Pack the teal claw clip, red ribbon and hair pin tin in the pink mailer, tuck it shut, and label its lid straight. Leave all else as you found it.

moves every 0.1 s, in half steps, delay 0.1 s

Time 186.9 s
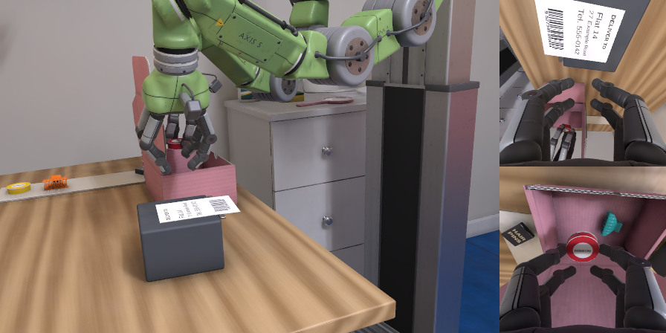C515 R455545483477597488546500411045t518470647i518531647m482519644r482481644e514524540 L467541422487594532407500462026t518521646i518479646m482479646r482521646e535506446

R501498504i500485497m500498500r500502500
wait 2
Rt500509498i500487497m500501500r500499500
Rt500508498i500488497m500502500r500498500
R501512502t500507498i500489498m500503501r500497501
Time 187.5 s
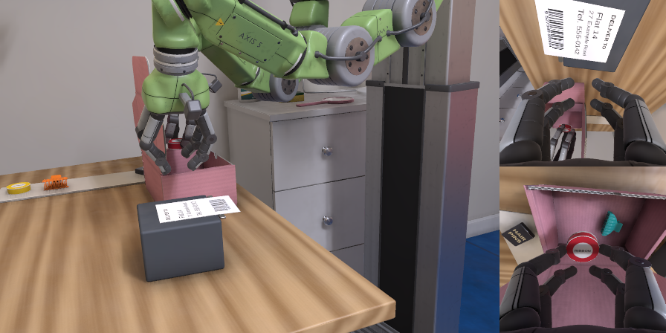C515 R455545483477597488546500411045t518470647i518531647m482518644r482483644e514524541 L467541422487594532407500462026t518521646i518479646m482479646r482521646e535506446

R503536501
R503560501t500509498i500487497m500499500r500501500
R501576502t500511498i500484497m500496499r500504499
R501574502t500512497i500483496m500495498r500505498
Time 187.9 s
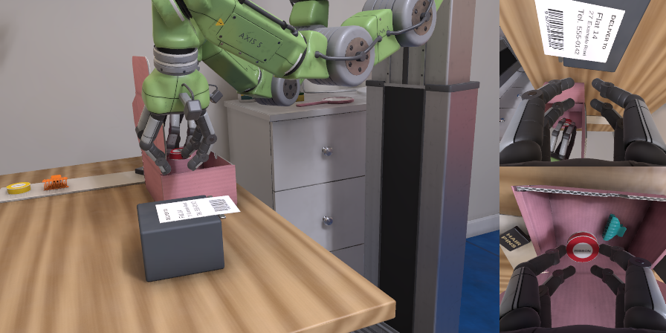C515 R455553483477597488546500411045t518470647i518531647m482520645r482480645e515528542 L467541422487594532407500462026t518521646i518479646m482479646r482521646e535506446

R501562504t500511497i500484496m500497499r500503499
R503546503t500510498i500486497m500501500r500499500
R503532503t500509498i500487497m500503501r500497501
R503520501t500504499i500493499m500501500r500499500
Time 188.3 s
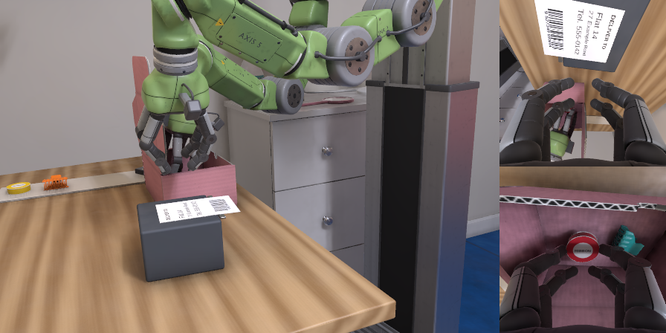C515 R455567483477597488546500411045t518470647i518531647m482516644r482484643e518533545 L467541422487594532407500462026t518521646i518479646m482479646r482521646e535506446

R501506502t500501500i500499500m500499500r500501500
Rt500499500i500501500m500499500r500501500
R501496502t500499500i500501500m500501500r500499500
Rt500498500i500502500m500502500r500498500
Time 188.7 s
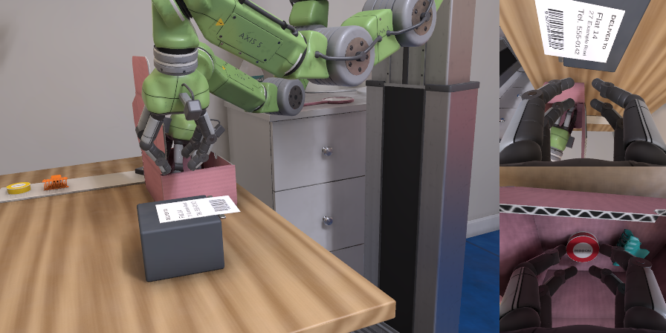C515 R455569483477597488546500411047t518469647i518532647m482517644r482483644e518534546 L467541422487594532407500462026t518521646i518479646m482479646r482521646e535506446

R501496502t500497500i500503500m500503500r500497500
R501496502t500492500i500508500m500515502r500485502
Rt500494500i500506500m500517502r500483502
Rt500497500i500503500m500515502r500485502
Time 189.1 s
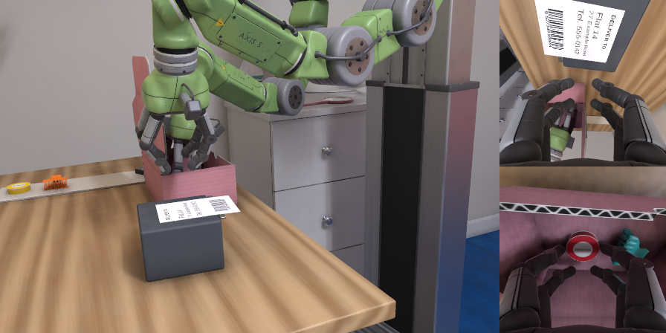C515 R455569483477597488546500411055t518465647i518536647m482522645r482478644e518534545 L467541422487594532407500462026t518521646i518479646m482479646r482521646e535506446

Ri500499500r500491501
Rm500504501
R503486501m500502500
R503464501
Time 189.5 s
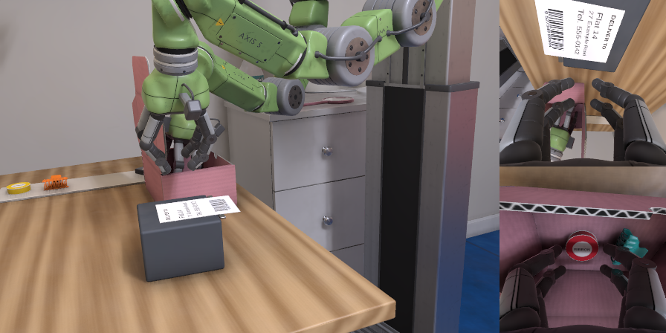C515 R455569483477597488546500411061t518462647i518538647m482536647r482463646e518534545 L467541422487594532407500462026t518521646i518479646m482479646r482521646e535506446

R501438502
R501414504m500501500
R505410509501492502500
R514424519502480506500
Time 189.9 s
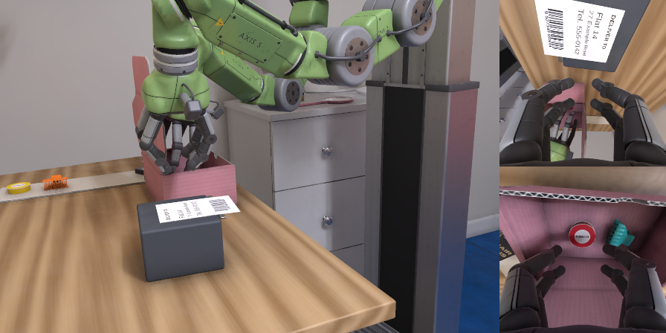C515 R455556483477596488546500411060t518462647i518538647m482537647r482463646e516530543 L467541422487594532407500462026t518521646i518479646m482479646r482521646e535506446

R520450529504470507500
R521472533505464509500
R519486534505464509500
R517490534507464508500
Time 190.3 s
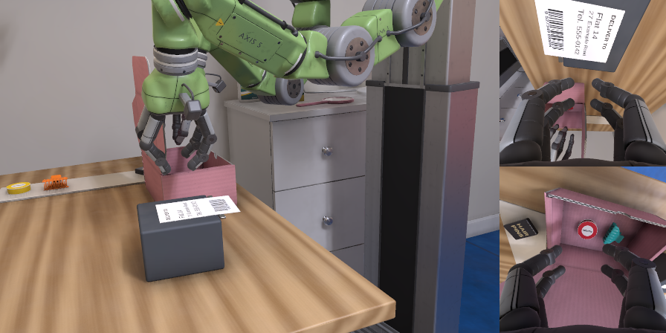C515 R459545488474595485563504422060t518462647i518538647m482538647r482463646e518527546 L467541422487594532407500462026t518521646i518479646m482479646r482521646e535506446

R515492535506464506500
R512492536506464506500
R508494537506464505500
R504496539506462505500
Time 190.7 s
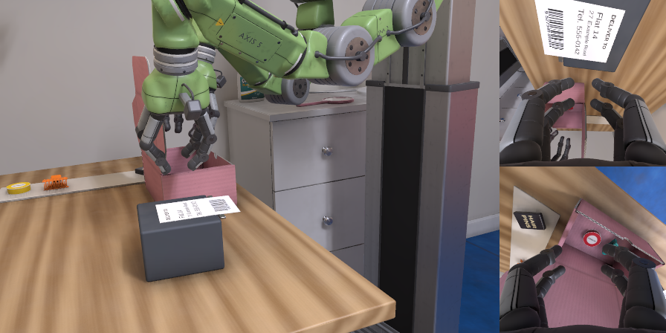C515 R462543495473595482581512442060t518462647i518538647m482538647r482463646e522528552 L467541422487594532407500462026t518521646i518479646m482479646r482521646e535506446

R499498538507464502500
R495500537507464502500
R491502537504462501500
R486504536504462499500
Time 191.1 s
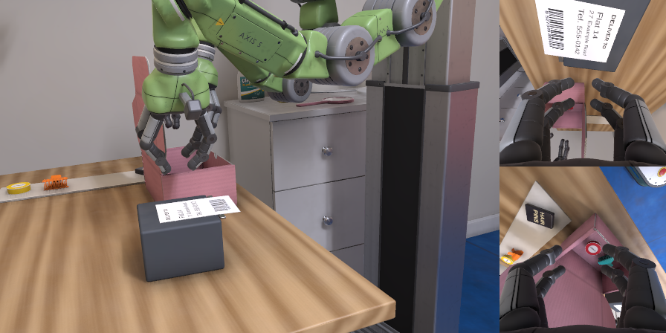C515 R461542503477595479593515467060t518462647i518538647m482538647r482463646e524527558 L467541422487594532407500462026t518521646i518479646m482479646r482521646e535506446

R481504533504464499500
R479504532504464499500
R478506530503462497500
R478506530503462495500
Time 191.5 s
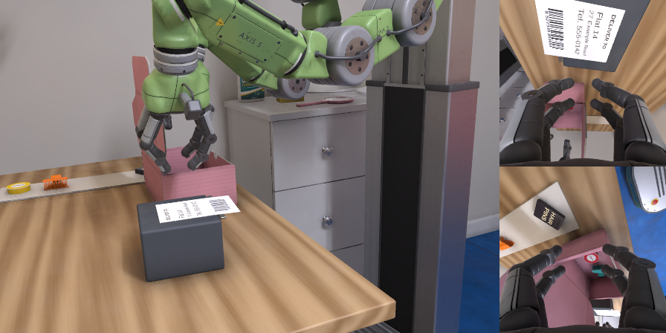C515 R458544510484596476599515495060t518462647i518538647m482538647r482463646e523525560 L467541422487594532407500462026t518521646i518479646m482479646r482521646e535506446

R476506529503464495500
R476506529501464496500
R475506527498462494500
R475506527498464492500
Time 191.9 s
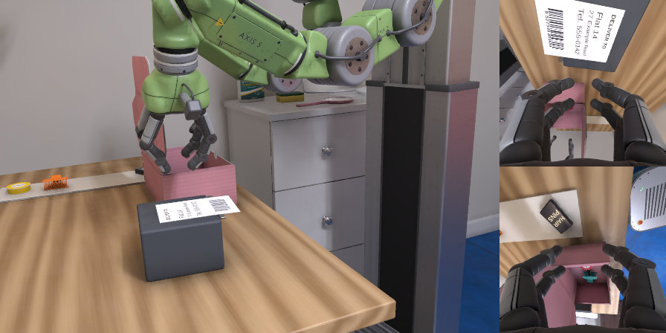C515 R453545516496596474597511523060t518462647i518538647m482538647r482463646e518520561 L467541422487594532407500462026t518521646i518479646m482479646r482521646e535506446

R475506527497464490500
R474506525497464490500
R474506525495464491500
R474506525494466489500
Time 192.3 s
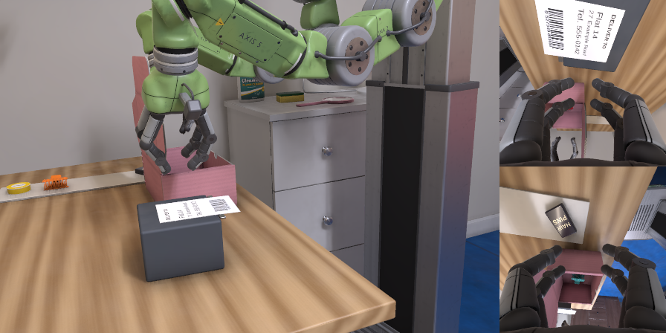C515 R447547522510596472587505549060t518462647i518538647m482538647r482463646e510513562 L467541422487594532407500462026t518521646i518479646m482479646r482521646e535506446

R476508522494466487500
R476508522492466488500
R481506521493472490500
R488504514496482493500
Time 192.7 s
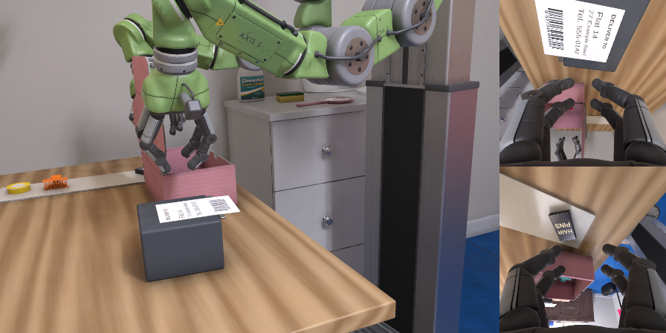C515 R442549527527592472572500570060t518462647i518538647m482538647r482463646e499504562 L467541422487594532407500462026t518521646i518479646m482479646r482521646e535506446

R494502508497490497500
R501498504
R503496501500498500500
R504498501
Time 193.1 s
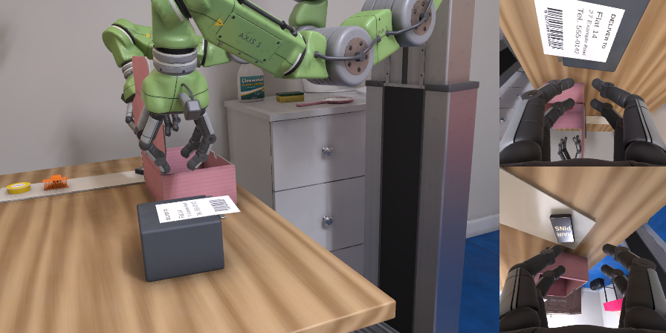C515 R440549529533590472565500576060t518462647i518538647m482538647r482463646e495501562 L467541422487594532407500462026t518521646i518479646m482479646r482521646e535506446

hold
R502500499501502504500
R500500500501502510500
R501502497502502520500
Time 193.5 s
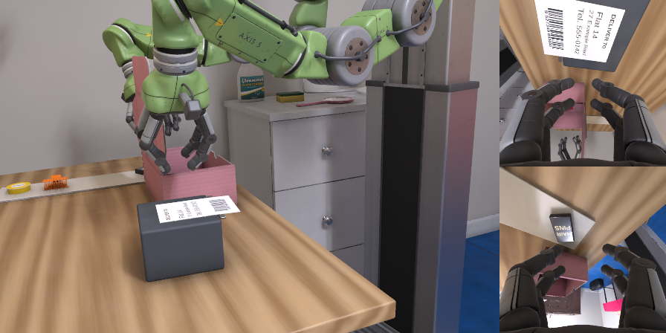C515 R440549529532591473565500576060t518462647i518538647m482538647r482463646e495501562 L467541422487594532407500462026t518521646i518479646m482479646r482521646e535506446

R501502496505502528500
R500504494505504534500
R500506494505504536500
R495508491504502526500
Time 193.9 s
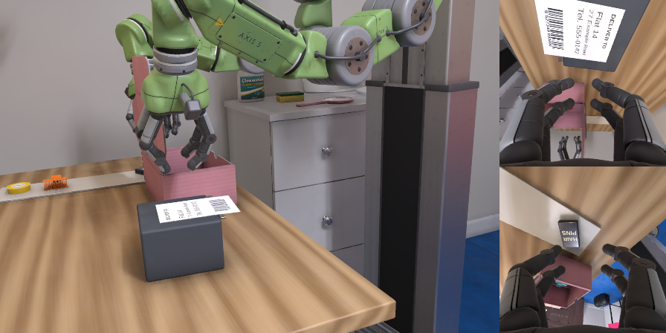C515 R439550528513596475565511575060t518462647i518538647m482538647r482463646e503509562 L467541422487594532407500462026t518521646i518479646m482479646r482521646e535506446

R486514483
R482516483498498494500
R484514488497498478500
R489510493496496468500
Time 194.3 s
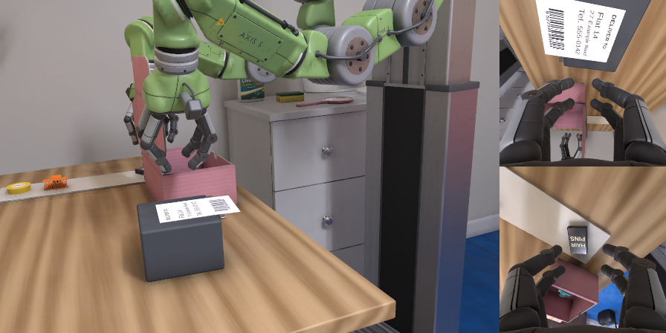C515 R436553525504597477564515575060t518462647i518538647m482538647r482463646e504514561 L468541422487594532407500462026t518521646i518479646m482479646r482521646e535506446

R493510492495496464500
R500520485495496470500
R509534474496498480500
R512542473
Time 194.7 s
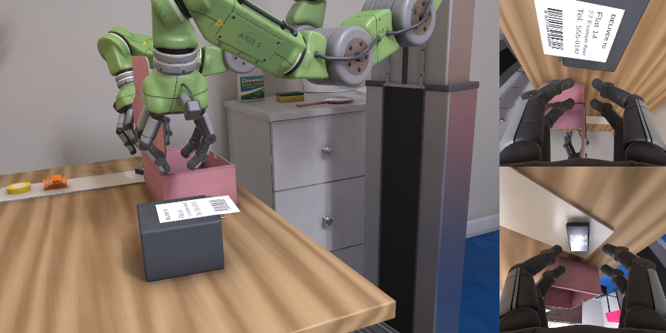C515 R434557522529592474564502577060t518462647i518538647m482538647r482463646e491506559 L467541422487594532407500462026t518521646i518479646m482479646r482521646e535506446

R510536480499500498500
R506530492
R504528499
R502520499
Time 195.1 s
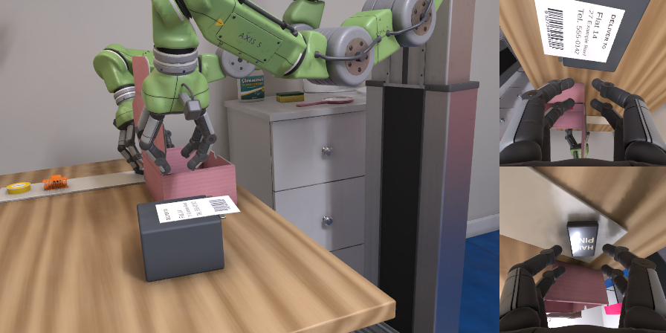C515 R436565518533591474564499577060t518462647i518538647m482538647r482463646e490510557 L467541422487594532407500462026t518521646i518479646m482479646r482521646e535506446

R503508501
hold
R503498501
Rt500506499i500494499m500494500r500505500
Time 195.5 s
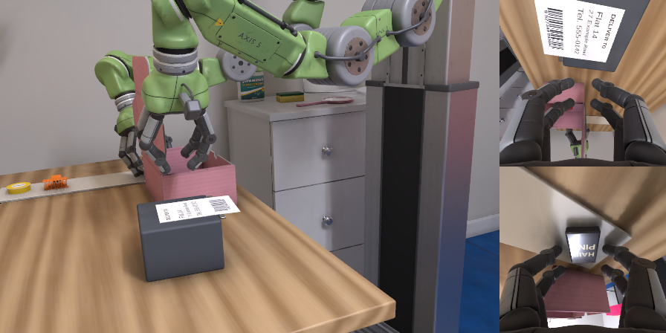C515 R436568517533591473564500577060t518462647i518538647m482538647r482463646e490511557 L467541422487594532407500462026t518521646i518479646m482479646r482521646e535506446

Rt500511499i500488499m500489500r500511500
Rt500512500i500488500m500488500r500512500
Rt500501500i500498500m500498500r500502500
Rt500506499i500490498m500490498r500509498
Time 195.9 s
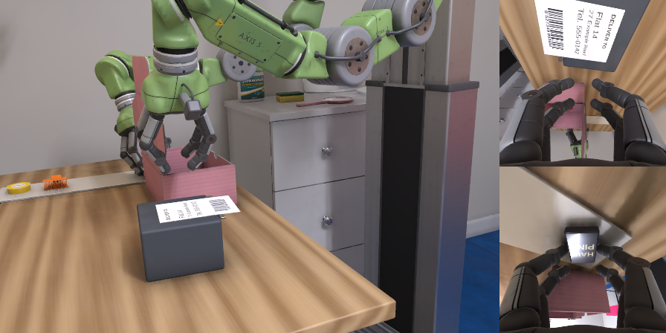C515 R436568517532591473564500577041t518471647i518529647m482528647r482472647e490511557 L467541422487594532407500462026t518521646i518479646m482479646r482521646e535506446

Rt500513496i500480494m500482494r500517494
Rt500518495i500475492m500477492r500523492
Ri500477492r500516494
Rt500520494i500473491m500489497r500511497
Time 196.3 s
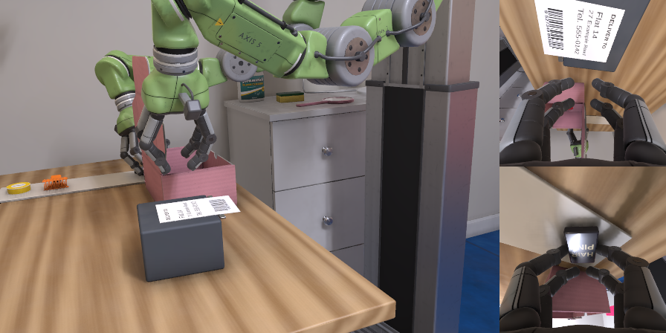C515 R436568517532591473564500577038t518472646i518527646m482509641r482490640e490511557 L467541422487594532407500462026t518521646i518479646m482479646r482521646e535506446

Ri500474492m500496500r500504500
Rt500517495i500476493m500499501r500501501
Rt500515496i500479494m500502501r500498501
Rt500512497i500482495m500505502r500496502
Rt500510498i500485496m500507502r500494502
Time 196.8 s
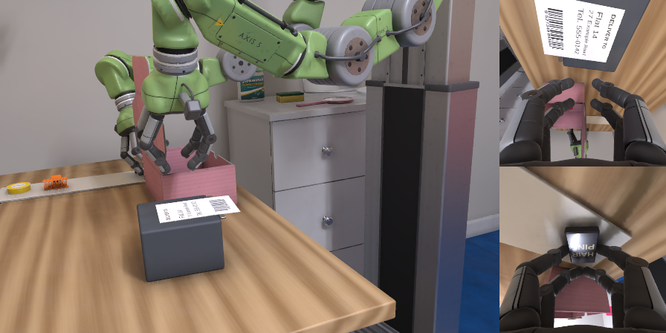C515 R436568517532591473564500577038t518473646i518527647m482507641r482493641e490511557 L467541422487594532407500462026t518521646i518479646m482479646r482521646e535506446

Rt500509498i500486497m500507503r500493503
Rt500509498i500487497m500505502r500494502
Rm500503501r500497501
Rm500501500
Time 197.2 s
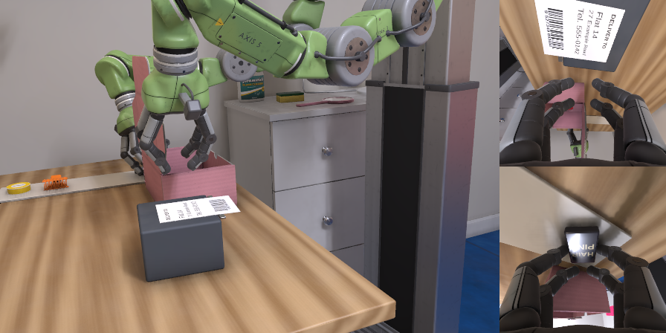C515 R436568517532591473564500577039t518472647i518527647m482514644r482486644e490511557 L467541422487594532407500462026t518521646i518479646m482479646r482521646e535506446

Rt500510497i500485496m500499499r500501499
Rt500511497m500498499r500502499
R503494501i500484496m500497499r500502499
R503478501t500512497i500483495m500497499r500503499
R500456506
R493434525r500501500
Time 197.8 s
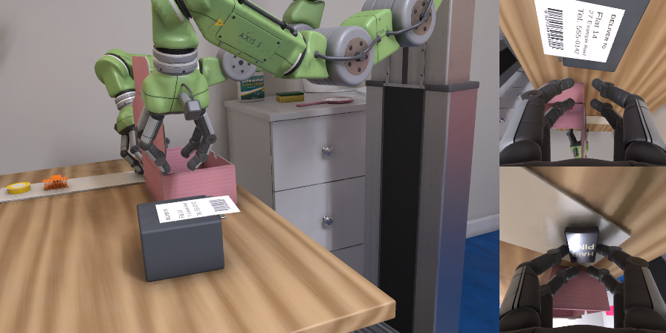C515 R436566517532591473564500577039t518473647i518527647m482513643r482487643e490511557 L467541422487594532407500462026t518521646i518479646m482479646r482521646e535506446

R489424543501504502500t500511497m500501500
R496430541504516505500i500485496r500499500
R510444526507526508500t500510497r500498500
R519460508509532510500m500501500
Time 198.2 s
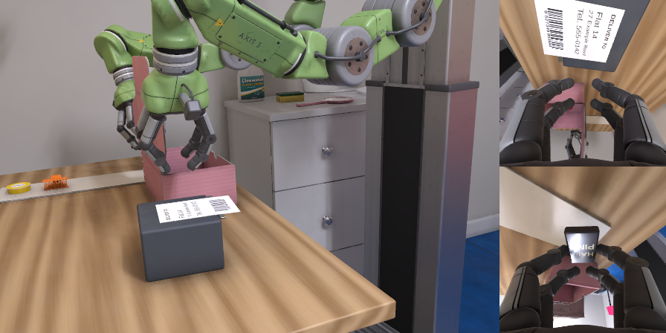C515 R434552524529592473568501573039t518473647i518527647m482512643r482488643e491504560 L467541422487594532407500462026t518521646i518479646m482479646r482521646e535506446

R525474498509534510500
R527480492507536510500t500511497i500483495m500499500r500501500
R527482492506536511500t500513497i500482495m500497500r500503500
R526482490505534509500t500513496i500481494m500497499r500504499
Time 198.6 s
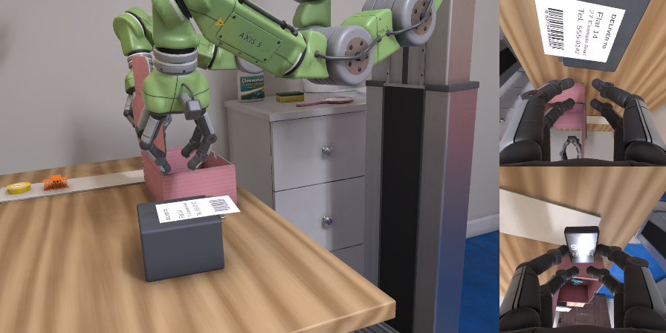C515 R438546525514595473584503554039t518473647i518527647m482513643r482486643e501508561 L467541422487594532407500462026t518521646i518479646m482479646r482521646e535506446

R525484488504534507500
R523486486502534508500t500512497i500483495m500501500r500499500
R522488484502536508500t500510497i500485496m500503501r500497501
R521488481500536506500
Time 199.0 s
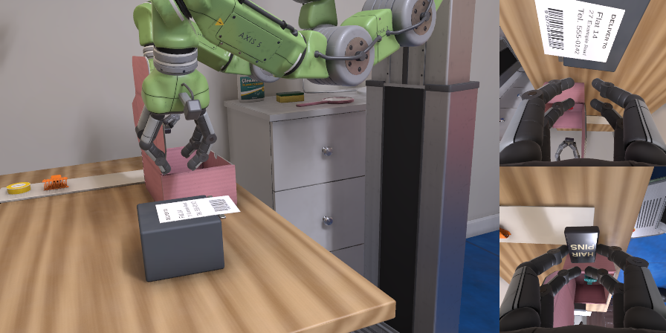C515 R443543522500596474595508530038t518473647i518527647m482510642r482489642e510514561 L467541422487594532407500462026t518521646i518479646m482479646r482521646e535506446

R521492479500536506500i500486496m500503501r500497501
R520492477500536506500i500485496m500501500r500499500
R519494475497536505500t500511497i500484496m500499500r500501500
R517496474497536505500t500512497i500482495m500497499r500503499
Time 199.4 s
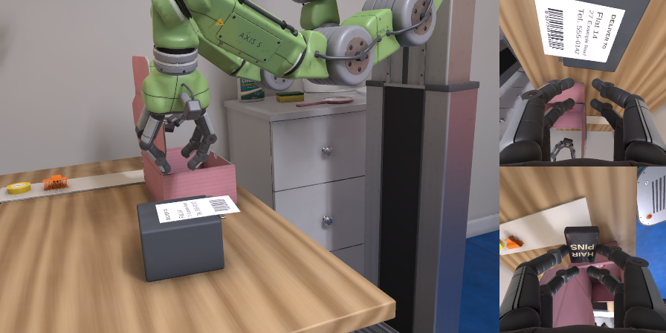C515 R447541517488596476599513503039t518473647i518527647m482514643r482486643e515520560 L467541422487594532407500462026t518521646i518479646m482479646r482521646e535506446

R514498472497536505500t500513497
R514500470495536504500
R512502471493536504500t500512497i500483495m500501500r500500501
R512502471493536504500t500511497i500484496m500502501r500498501
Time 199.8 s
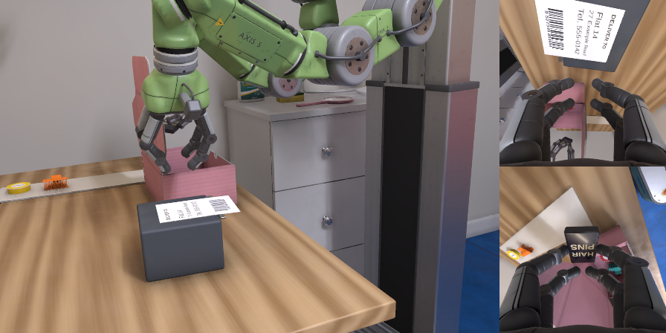C515 R449540511478595478596517475039t518473647i518527647m482511642r482489642e518524558 L467541422487594532407500462026t518521646i518479646m482479646r482521646e535506446

R512500471492536502500t500510497i500485496m500503501r500497501
R512502471492536502500t500509498i500486497r500497501
R512504471492536502500i500487497m500503501r500497501
R509504470492536501500
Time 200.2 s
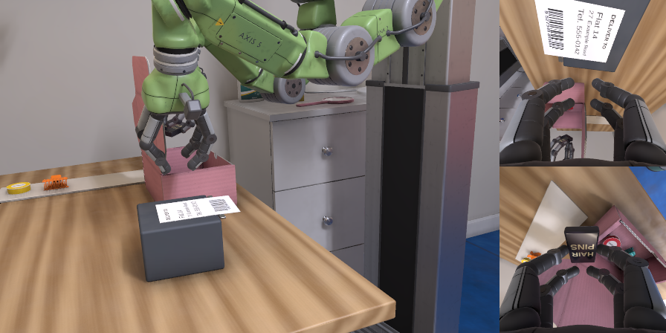C515 R451541504470593480585517450039t518473647i518528647m482513643r482486644e520528555 L467541422487594532407500462026t518521646i518479646m482479646r482521646e535506446

R509504470492536501500r500499500
R509504470490536501500
R509504470490536501500
R509504470489534499500t500510497i500485496m500499499r500501499
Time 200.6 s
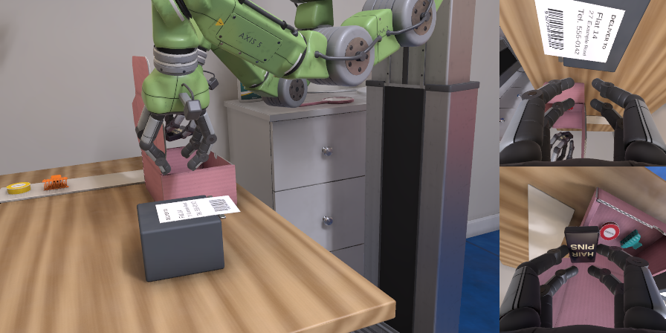C515 R453542498464592484568514428039t518473647i518528647m482515644r482484644e520530551 L467541422487594532407500462026t518521646i518479646m482479646r482521646e535506446

R509502470489534499500
R508502472489536499500
R507504470491536499500t500511497i500483496m500498500r500502500
R509504470491534499500t500512497i500482495m500497500r500503500
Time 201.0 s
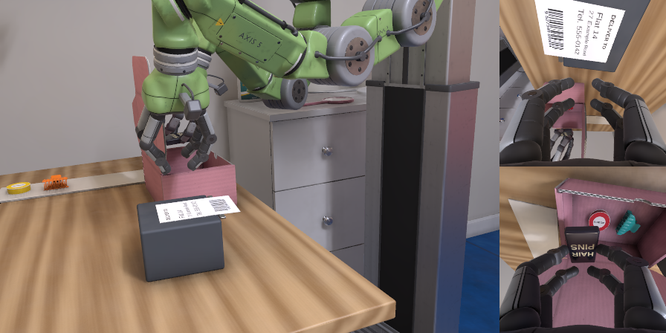C515 R454543491460591487546507412039t518473647i518528647m482514643r482486643e520530547 L467541422487594532407500462026t518521646i518479646m482479646r482521646e535506446

R508504472489532499500m500497499r500503499
R506502479491526499500i500483495r500501499
R505500488495516497500t500510497i500484496m500501500r500499500
R503500495497508499500i500486496m500503501r500497501
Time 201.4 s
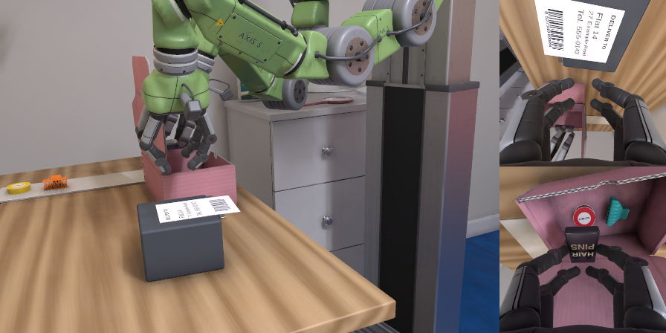C515 R455545485459591491524501403039t518473647i518528647m482511642r482488643e520530542 L467541422487594532407500462026t518521646i518479646m482479646r482521646e535506446

R503500501t500509497
Rt500509498r500498501
Rt500510497i500485496
Rt500512497i500482495m500497499r500503499
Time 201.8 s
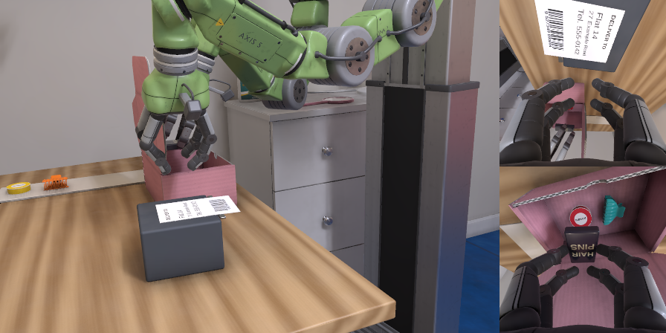C515 R456545484459591491520500402039t518472647i518527647m482514643r482486644e520530542 L467541422487594532407500462026t518521646i518479646m482479646r482521646e535506446

hold
hold
R499500503i500483495m500499500r500501500
hold
R501498504t500511497i500484496m500502501r500498501
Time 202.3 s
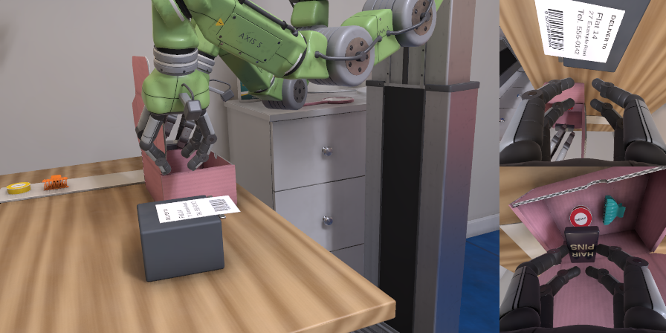C515 R456545484459591491521500402039t518473647i518527647m482511642r482488643e520530542 L467541422487594532407500462026t518521646i518479646m482479646r482521646e535506446

Ri500485496
Rt500510498m500503501r500497501
R501510502i500486497
R501530504
R500552506
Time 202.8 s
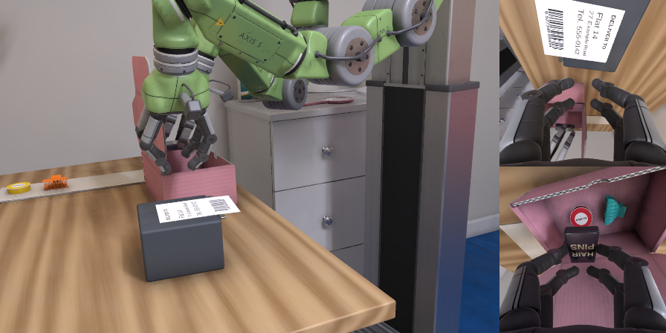C515 R455546484459591491521500402039t518472647i518527647m482514643r482486644e520530542 L467541422487594532407500462026t518521646i518479646m482479646r482521646e535506446

R501568504t500509497i500487496m500501500r500499500
R501564504t500508498i500487497m500502501
R503548501i500488497r500498501
R503536501t500509498i500486496m500499500r500500499
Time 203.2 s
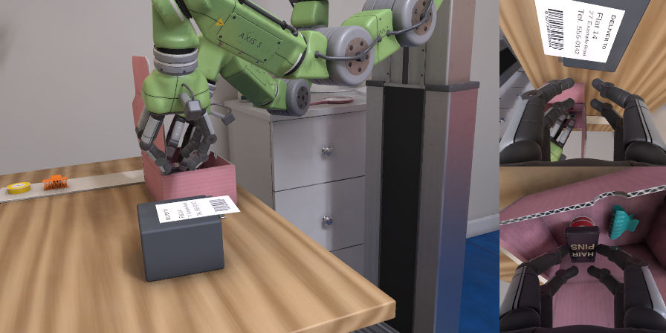C515 R455559484459591492520500402039t518473647i518528647m482515644r482485644e522535546 L467541422487594532407500462026t518521646i518479646m482479646r482521646e535506446

R503528501t500510497i500485496r500501499
R501516504t500505499i500492499m500499500r500501500
Rt500501500i500500501m500501500r500500501
R501498502t500499500i500501500m500502500r500498501
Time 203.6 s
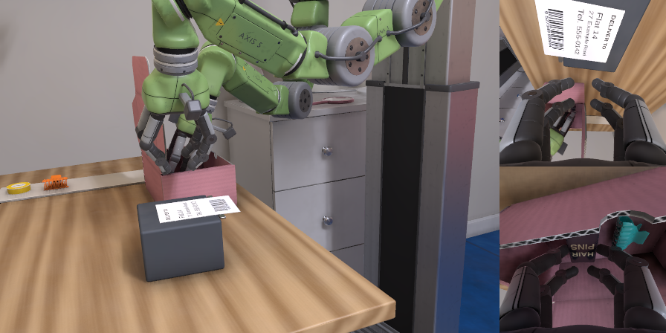C515 R455565484459591492520500402039t518472647i518528647m482515644r482485643e524537548 L467541422487594532407500462026t518521646i518479646m482479646r482521646e535506446

Rt500498499i500501499m500503500r500497500
R501496502t500498500i500502499m500504500r500497500
Rt500497500i500503500r500496500
R503496501t500493500i500507500m500514502r500486502
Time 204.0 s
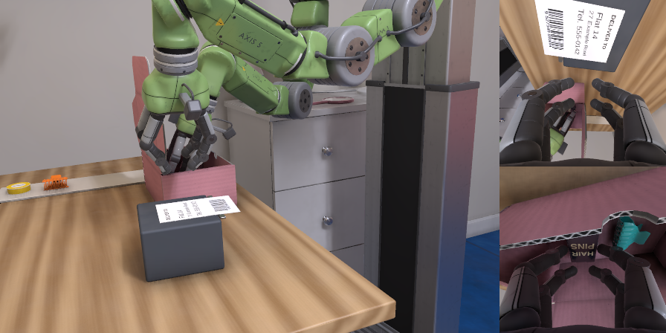C515 R455565484459591491521500402044t518470647i518530647m482517644r482483644e524537548 L467541422487594532407500462026t518521646i518479646m482479646r482521646e535506446

Rt500495500i500505500m500515502r500485502
Ri500502500m500513502r500488502
Rr500493501
hold
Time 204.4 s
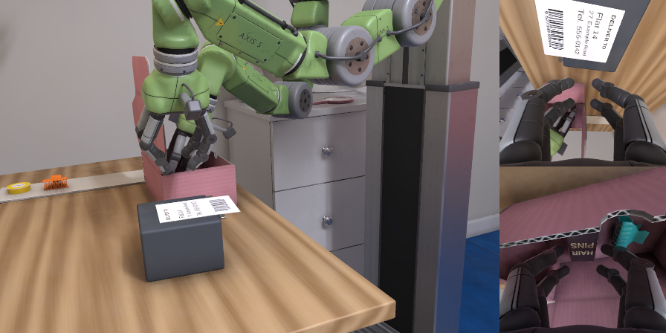C515 R455565484459591491521500402055t518465647i518535647m482531646r482469646e524537548 L467541422487594532407500462026t518521646i518479646m482479646r482521646e535506446

R501494502m500502500 L503494503
R501482502e499484498 L503482503e500480500
R501466502e500466500 L503466503e497464499
R501454502e499456498 L503450501e497454499
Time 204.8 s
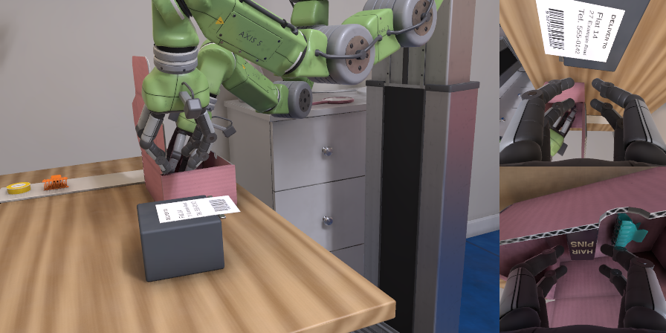C515 R455563484459591491521500402054t518465647i518535647m482535647r482466647e524536548 L467540422487594532407500462026t518521646i518479646m482479646r482521646e535505446

R501446504e497456497 L503444503e497448499
R501446502e497454497 L503444503e497446499
R501452502e499452498 L503450503e497452499
R503454501e499454498 L503454503e497456499
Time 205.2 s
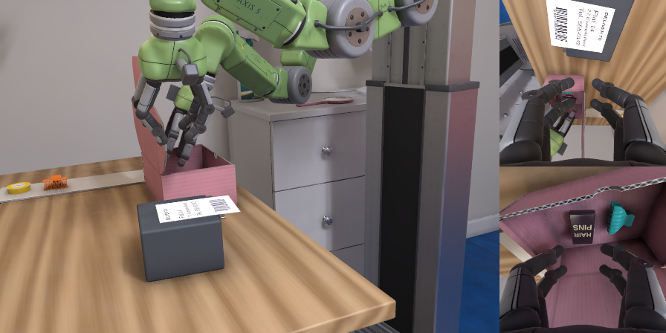C515 R455552484459591491521500402054t518465647i518535647m482535647r482466647e523526547 L467528422487594532407500462026t518521646i518479646m482479646r482521646e535494446

R503458501e500456500 L503458503e497460499
R501470502e501460502 L503468503e499468498
R501486502e501476502 Le497480499
hold
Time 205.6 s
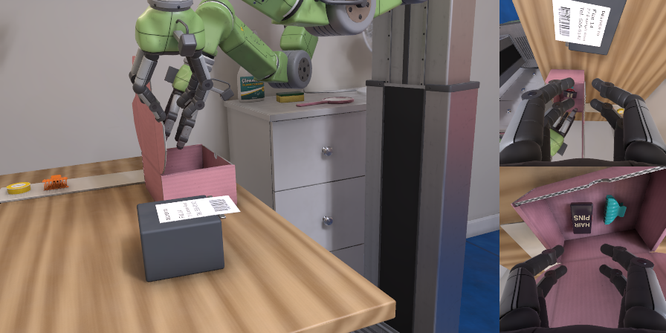C515 R455544484459591491521500402054t518465647i518535647m482535647r482466647e524516548 L467520422487594532407500462026t518521646i518479646m482479646r482521646e535485446

hold
hold
hold
R501492508501494502500t500503500i500497500m500498500r500502500 L502496506496500501500t500499500i500501500m500501500r500499500
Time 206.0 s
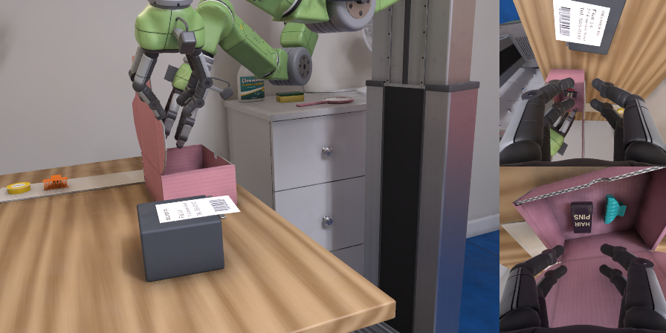C515 R455544484459591491521500402054t518465647i518535647m482535647r482466647e524515548 L467520422487594532407500462026t518521646i518479646m482479646r482521646e535485446

R499486517503486501500t500508500i500492500m500492500r500508500 L502496508495500504500t500497499i500504499m500504499r500496499
R495480525504476501500t500512500i500487500m500488500r500512500 L502496508495498504500t500499500i500501500m500501500r500499500
R493478532506468500500t500513500i500487500m500488500r500512500 L501494508494498502500t500497499i500504499m500504499r500496499
R490474535507466502500t500503499i500495499m500496499r500504499 L499496509492500502500t500501501i500499501m500499501r500501501
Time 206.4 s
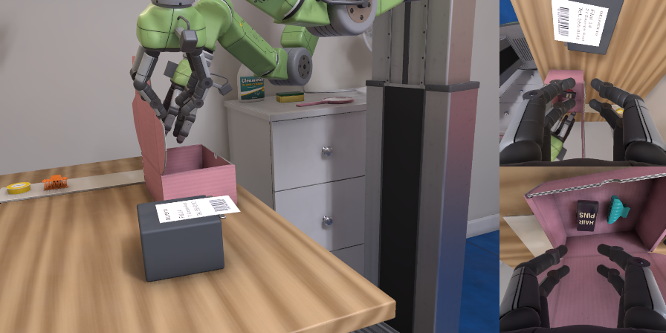C515 R455541487459591489531502405040t518472647i518528647m482529647r482472647e524516550 L467520423485594529408497461022t518519646i518481646m482481646r482519646e536486447

R490474535507464502500t500509497i500487496m500488497r500512496e499500509 L499498509489500506500e507508515
R489474533508464499500t500502500i500498500m500496500r500503500e490498509 L499498511487498506500
R490474535508466499500t500506499i500492498m500493499r500508499e490494507 L499496511487498506500
R490474535506466500500t500499502i500503502m500502502r500498502e488490510 L498498513487498506500
